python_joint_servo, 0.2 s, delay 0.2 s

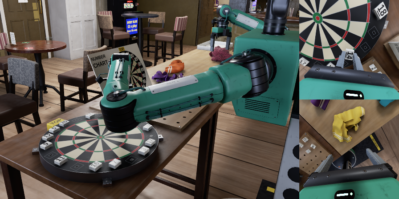R joints 103 91 -78 122 -76 111 -118, 393 -480 255, -1 0 -100, -48 -88 0, 110. L joints 73 48 -72 107 80 -98 96, 574 235 79, 0 0 -100, 63 -78 0, 25. Torso joints 576. Base. Camera -65 1085 545, 47 -80 -37, -86 -52 2
right.servo_j([1.806, 1.588, -1.356, 2.121, -1.329, 1.946, -2.063])
right.gripper.move(0.110)
left.servo_j([1.273, 0.832, -1.248, 1.872, 1.397, -1.711, 1.674])
left.gripper.move(0.025)
torso.move(0.576)
base.move(0.000, 0.000, 0.000)

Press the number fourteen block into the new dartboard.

right.servo_j([1.806, 1.587, -1.355, 2.120, -1.329, 1.947, -2.062])
left.servo_j([1.246, 0.994, -1.204, 1.787, 1.407, -1.688, 1.688])
left.gripper.move(0.000)
